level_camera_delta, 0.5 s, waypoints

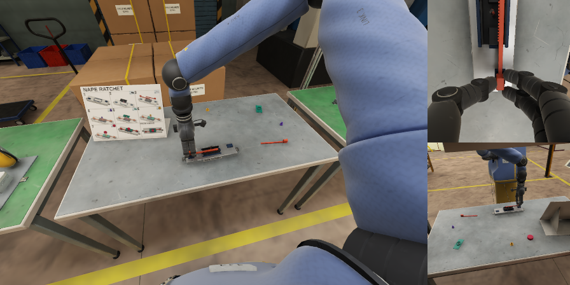R -112 553 485, 2 100 -5, 18 -5 -98, 7, tips 0 -13 176, 15 16 178, -15 16 178. Base. Camera 620, 0 72 70, 100 0 0

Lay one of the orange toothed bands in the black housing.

R500506499501499500493t500513494i500490496m500490496 B500500500
